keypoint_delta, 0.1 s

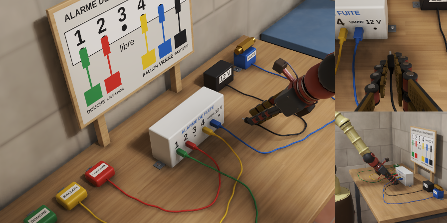R 164 744 889, -52 74 43, 64 0 77, 12. Camera 803, -6 62 78, 100 9 0

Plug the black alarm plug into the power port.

R457496501508498513494499494
